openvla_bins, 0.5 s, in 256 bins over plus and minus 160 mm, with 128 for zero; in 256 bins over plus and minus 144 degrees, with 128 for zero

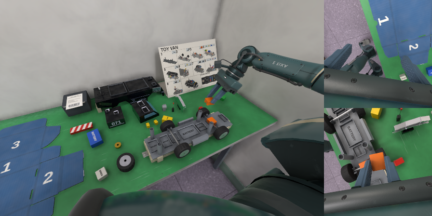R 228 -44 596, -46 71 54, -19 -67 71, 29. L -456 235 220, 0 74 67, 8 -67 74, 110. Base. Head -25 43. Camera 520, 0 -73 -68

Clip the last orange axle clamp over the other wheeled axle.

67 155 87 128 98 100 1 128 128 128 128 128 128 255 128 128 128 128 128
